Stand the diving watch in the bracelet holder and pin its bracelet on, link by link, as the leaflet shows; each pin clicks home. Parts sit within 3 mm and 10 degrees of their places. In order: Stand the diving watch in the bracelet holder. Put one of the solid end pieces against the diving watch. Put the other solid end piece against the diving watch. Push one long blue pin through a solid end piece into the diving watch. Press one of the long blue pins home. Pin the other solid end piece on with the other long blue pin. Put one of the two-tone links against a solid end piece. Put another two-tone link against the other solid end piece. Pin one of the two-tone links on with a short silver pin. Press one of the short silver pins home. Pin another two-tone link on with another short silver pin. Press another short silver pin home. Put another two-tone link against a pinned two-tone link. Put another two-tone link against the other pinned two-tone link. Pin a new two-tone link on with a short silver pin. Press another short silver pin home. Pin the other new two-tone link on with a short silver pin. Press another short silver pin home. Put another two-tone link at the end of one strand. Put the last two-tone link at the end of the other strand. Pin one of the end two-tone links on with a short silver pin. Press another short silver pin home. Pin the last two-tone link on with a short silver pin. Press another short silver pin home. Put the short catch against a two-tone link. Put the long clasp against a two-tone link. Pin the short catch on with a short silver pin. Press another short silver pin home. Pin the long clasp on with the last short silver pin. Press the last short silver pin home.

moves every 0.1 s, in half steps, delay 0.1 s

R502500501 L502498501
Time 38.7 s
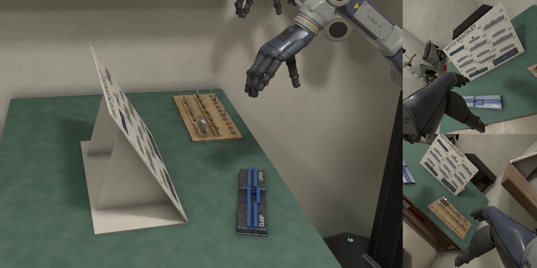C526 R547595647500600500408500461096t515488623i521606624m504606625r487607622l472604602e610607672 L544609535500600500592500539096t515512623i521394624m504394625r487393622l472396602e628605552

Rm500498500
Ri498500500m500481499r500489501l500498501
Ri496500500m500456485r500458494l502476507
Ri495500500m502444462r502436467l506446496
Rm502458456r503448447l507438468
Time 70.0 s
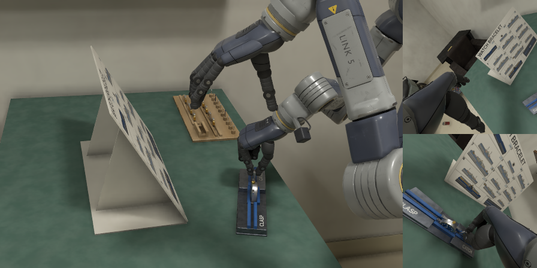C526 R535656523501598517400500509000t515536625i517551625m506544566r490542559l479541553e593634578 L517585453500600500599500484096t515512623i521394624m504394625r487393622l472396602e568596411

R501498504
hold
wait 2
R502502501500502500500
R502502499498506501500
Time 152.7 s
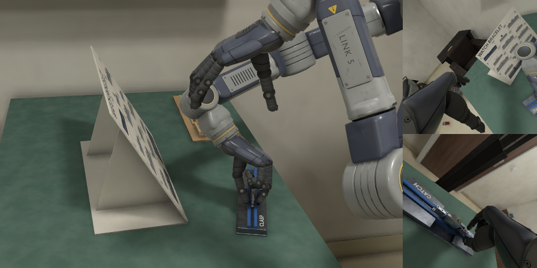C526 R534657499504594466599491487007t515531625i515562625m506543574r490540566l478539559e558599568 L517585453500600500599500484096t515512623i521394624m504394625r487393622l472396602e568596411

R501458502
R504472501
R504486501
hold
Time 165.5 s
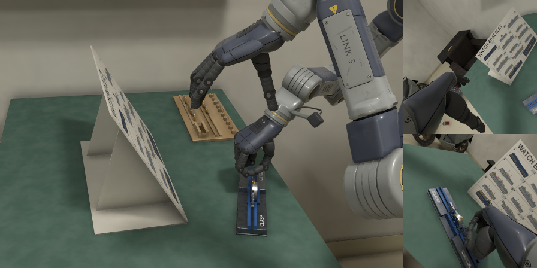C526 R535659521498600503410500457000t517538605i520551607m506544568r490541561l479540555e595630598 L517584453500600500599500484096t515512623i521394624m504394625r487393622l472396602e568596411

R501518502
R503512503
R502502501i500497499l500500499
R502498501t500501500i500499500l500500499
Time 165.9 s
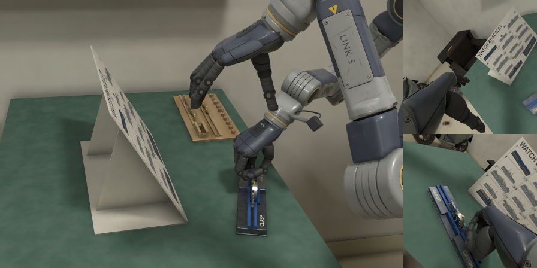C526 R535661522498600503410500457000t517538605i520551607m506544568r490541561l479540555e596630598 L517585453500600500599500484096t515512623i521394624m504394625r487393622l472396602e568596411

Rt500499500i500501500l500500501
Rt500497500i500502500l500500501
Rt500496501i500504500
Rt500495500i500505500
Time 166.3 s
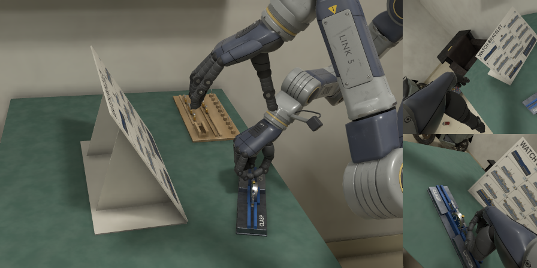C526 R535661522499600503410500457000t517537605i520553607m506543568r490541561l478540556e596630598 L517584453500600500599500484096t515512623i521394624m504394625r487393622l472396602e568596411

Rt500498500i500504500
Ri499505500m500500503r500500502l500500501
Rm500500504l501499503
R502492501t500500501m500500505
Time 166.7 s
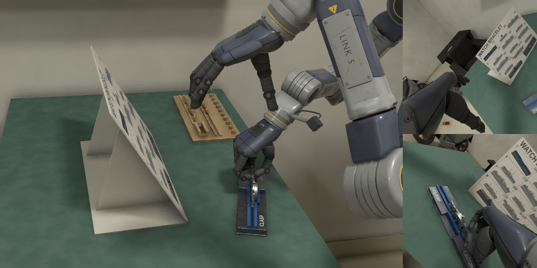C526 R535661522499600503410500457001t517534606i519558607m506543570r490541562l478540556e596630598 L517584453500600500599500484096t515512623i521394624m504394625r487393622l472396602e568596411

R502486501r500500502l501499503
R494488498i499500500m500500502r500500502
R487494494r500500502l500500501
R489502495
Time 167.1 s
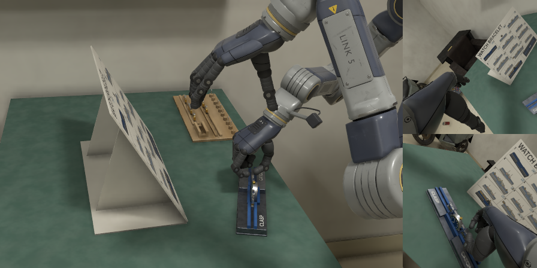C526 R533659521499600504410500457002t517534607i518560607m506543574r490541564l479539559e594629598 L517584453500600500599500484096t515512623i521394624m504394625r487393622l472396602e568596411

R494508498r500499501
R498512499
R502514501
R504516501
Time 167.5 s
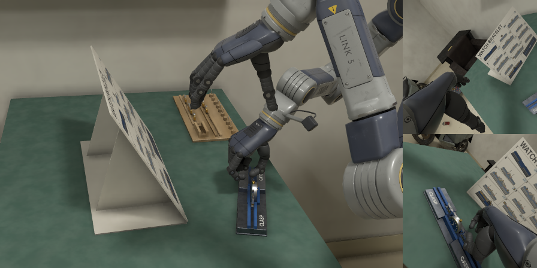C526 R532661520498600503410500457002t517535606i518560607m506543574r490540566l479539560e593629597 L517584453500600500599500484096t515512623i521394624m504394625r487393622l472396602e568596411

R502516501
R502508501t501498502
R502502501
R502494501
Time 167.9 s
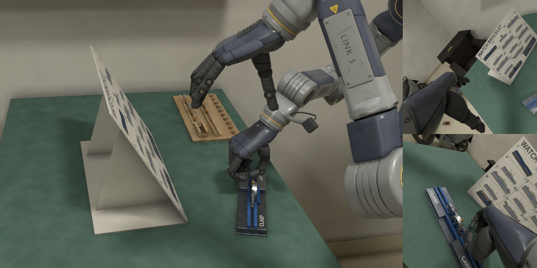C526 R532661520498600503410500457002t517535605i518560607m506543574r490540566l479539560e593629597 L517585453500600500599500484096t515512623i521394624m504394625r487393622l472396602e568596411

R502490501t502498503
Rt501498502
Rt500500501
Rt499501499
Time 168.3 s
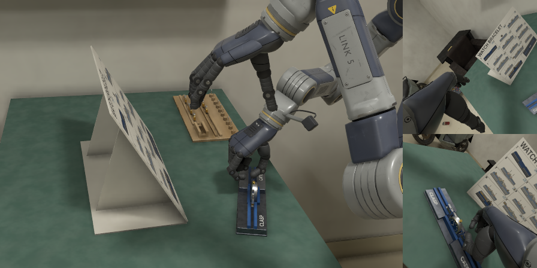C526 R532660520499600504410500457004t518532608i518560607m506543574r490540566l479539560e593629597 L517584453500600500599500484096t515512623i521394624m504394625r487393622l472396602e568596411

hold
R501496502
R501488502
R503478505
R501472521500504500500
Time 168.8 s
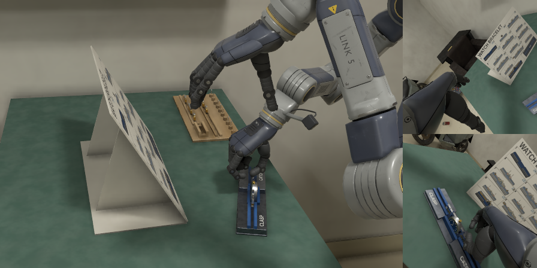C526 R532658520499600503410500457003t517534607i518560607m506543574r490540566l479539560e592629597 L517584453500600500599500484096t515512623i521394624m504394625r487393622l472396602e568596411

R497472543500510500500e505494520
R496478569500516500500e523498529
R495486590500522500500e541504532
R492494601500524500500e552508530
